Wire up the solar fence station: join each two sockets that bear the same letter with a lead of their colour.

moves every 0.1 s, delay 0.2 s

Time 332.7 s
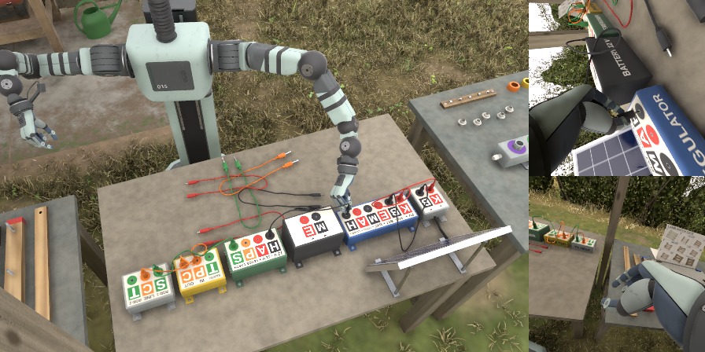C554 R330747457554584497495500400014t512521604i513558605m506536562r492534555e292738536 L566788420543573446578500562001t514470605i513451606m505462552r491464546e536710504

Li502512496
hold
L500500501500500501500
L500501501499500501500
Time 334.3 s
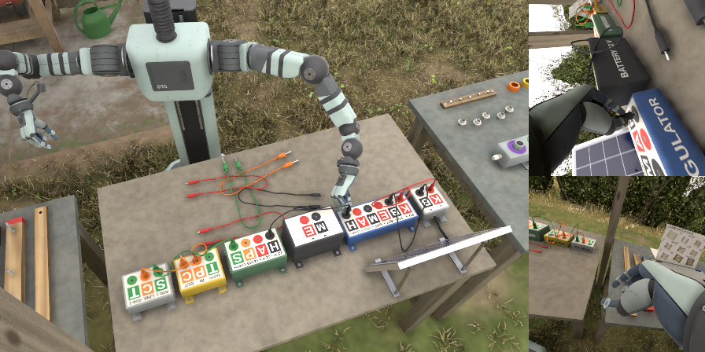C554 R330748457554584497495500400014t512521604i513558605m506536562r492534555e292738536 L566790421537573442578509562000t510469604i514453606m505462552r491464546e538716506

L500498501t502488496i501512495
L499498501t499500500i500499500
Lt500501500
L499498500500500499500
L499496499503500496500t501500500i500500499
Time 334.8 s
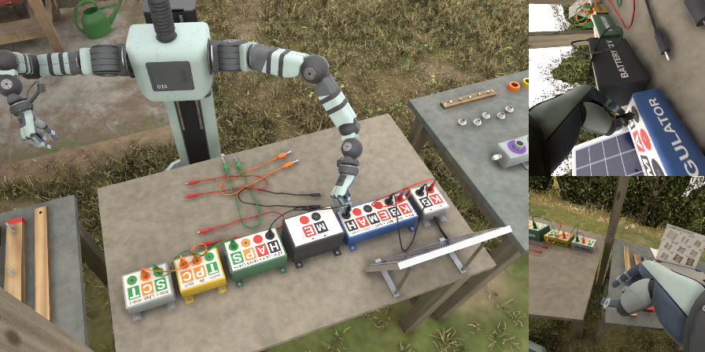C554 R330747457554584497495500400014t512521604i513558605m506536562r492534555e292738536 L566790421538572442578509562001t509471604i514451606m505462552r491464546e538715506

L499493499506500492500t500501500i500499500
L499491498508500489500t500504500i499495500
L499491499509500489500t501506499i499493499m500500502r500501504
L499491499509500489500t502505499i499495499m500500505
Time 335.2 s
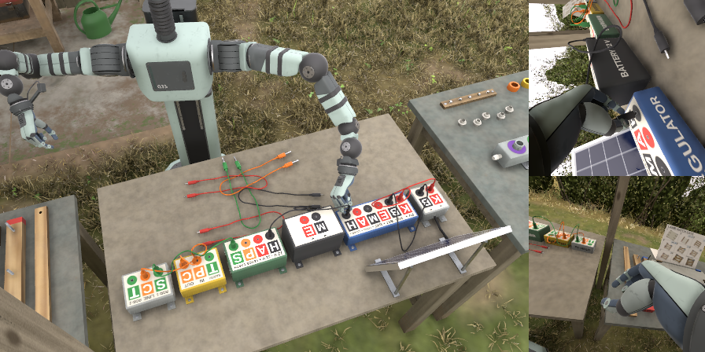C554 R330747457554584497495500400014t512521604i513558605m506536562r492534555e292738536 L566788420544572447578499562004t510473605i514449606m505462552r491464546e535708503

L500492499508500490500t502502500i499498500m500501507r500501505
L500494500505500494500m500500505r500501505
Lt501499500i500501500m500500502r500501505
Lt501499500m500500502r500501504
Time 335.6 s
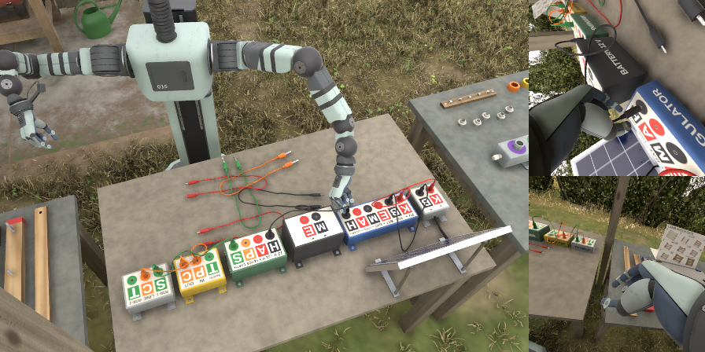C554 R330748457554584497495500400014t512521604i513558605m506536562r492534555e292738536 L566784420555571455577479561011t512477604i513444605m505463558r491465551e529701498

Li500501500m500500502
hold
Lm500501503
L500500500t500496500i500504500
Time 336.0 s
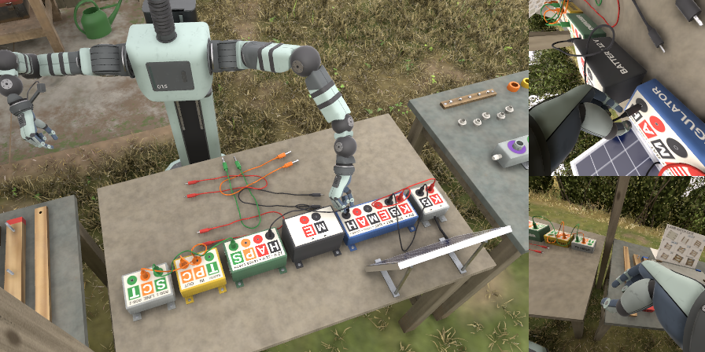C554 R330747457554584497495500400014t512521604i513558605m506536562r492534555e292738536 L566784420555571456576479561010t512476604i513445605m505463560r491466556e529701498

L500501500i500505500
Li500506500
Lt500497500i501506500
Lt500497500i501506500
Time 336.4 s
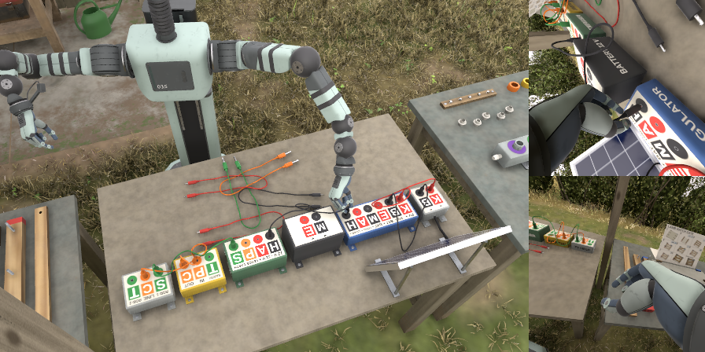C554 R330747457554584497495500400014t512521604i513558605m506536562r492534555e292738536 L566785420555571456577479561003t513473604i513449606m505464563r491466556e529701498

Lt500497500i501507499
Lt500496500i501507499
Lt500498500i500505499
Lt501491497i502512496m500500498r500500498
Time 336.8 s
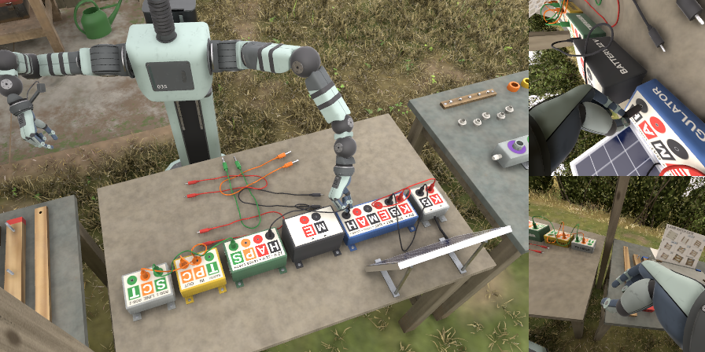C554 R330747457554584497495500400014t512521604i513558605m506536562r492534555e292738536 L566785420555571456577479561000t513471605i514454606m505464563r491466556e529701498

L500501502t502484494i504519492m500500497
L501504502t501488496i502512495r500500497
L503508503t501489497i502510496m500500497
L503511504t501487496i502512495m500500497r500500498
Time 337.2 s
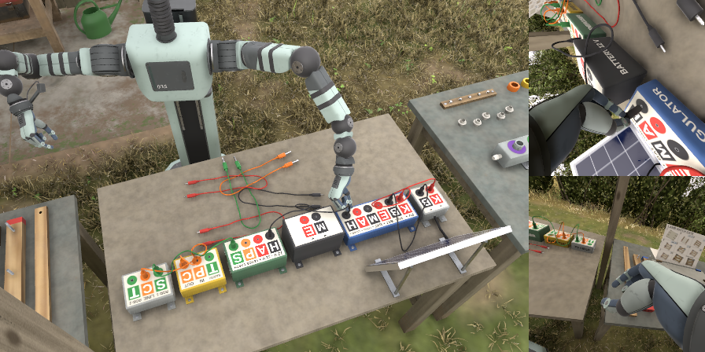C554 R330748457554584497495500400014t512521604i513558605m506536562r492534555e292738536 L566785420555571455577479561000t512471605i514457605m505464560r491466554e529701498

L504515505t502485496i503514495r500500498
L505517505t503484495i503515494m500500497r500500498
L505518505t503482494i503517493r500500498e505511501
L507521506502499500500t503480493i503519492m500500497r500500498
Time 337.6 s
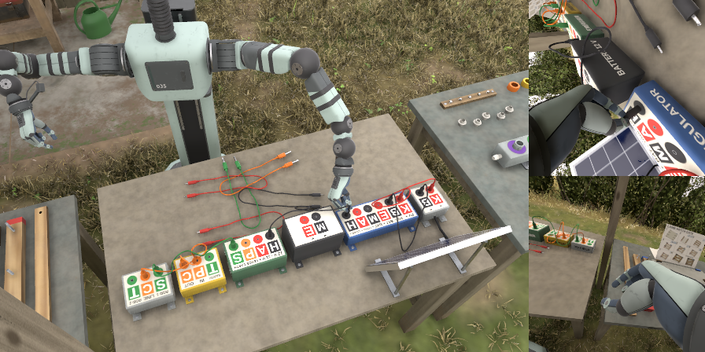C554 R329748458554584497495500400014t512521604i513558605m506536562r492534555e292738536 L565787420555570454577479561000t511471605i514457605m505464557r491466551e530703497

L508524507r500499498
L510524507t504478492i504518491m500499498r500499498
L511523507t504476492i503517491r500499498
L510517506
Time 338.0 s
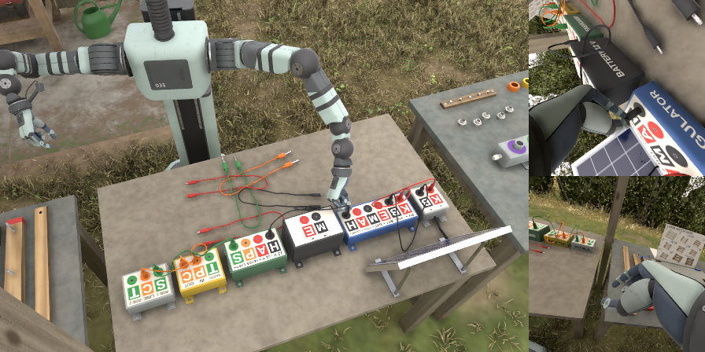C554 R328748458555584497495500400014t512521604i513558605m506536562r492534555e292737536 L565787420555568453577480561000t510473605i514460605m505464554r491465549e531705498

L508510504
L506504502
L504499500
L503499500t503482494i503517493r500499500
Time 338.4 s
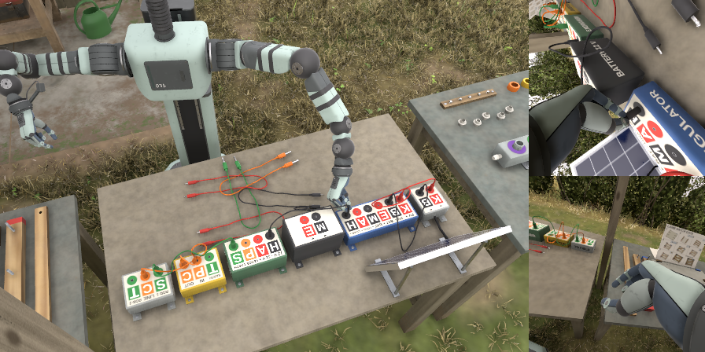C554 R330748457554584497495500400014t512521604i513558605m506536562r492534555e292737536 L565787420555570455577479561000t511471605i514457605m505463553r491465547e530703498

Lt502485495i502514494
Lt501489497i501511496m500500501r500500501
Li500510496m500500503r500501502
L501500501500500500500t501487496i500510496r500501503
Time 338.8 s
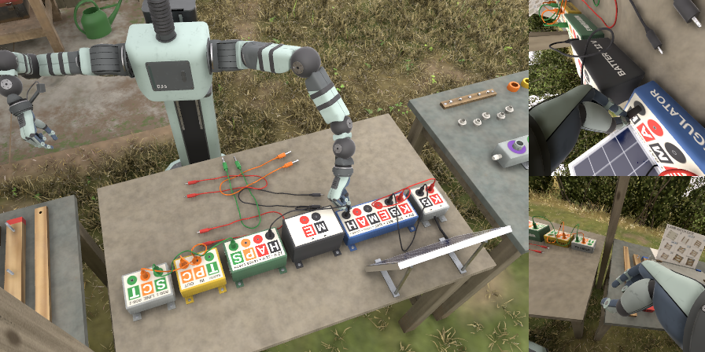C554 R330748457554584497495500400014t512521604i513558605m506536562r492534555e292737536 L565786420555571456576479561000t513470605i516459605m505463554r491464548e530702498

Lt502487496m500500503
hold
Lt501486496r500500501
hold
